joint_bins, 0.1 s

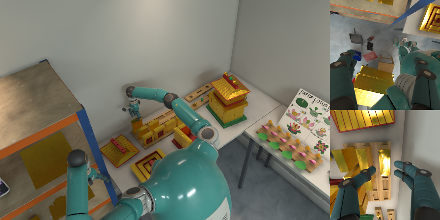R joints 105 36 -101 38 113 -76 27, 663 -205 898, 3 -1 -100, 99 -11 3, 40, tips 0 -29 145, 12 28 147, -12 28 147. L joints 75 136 -20 127 -35 105 -56, 199 349 1200, 0 0 -100, 0 -100 0, 126, tips 0 75 145, 12 -74 147, -12 -74 147. Torso joints 456. Base. Camera -486 481 2268, 54 -45 -71, -68 -73 -5

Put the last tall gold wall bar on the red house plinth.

128 127 128 127 128 128 128 81 128 128 128 128 128 128 128 128 128 128 128 128 128 128 128 128 255 128 128 128 128 128 128 128 128 128 128 128 128 128
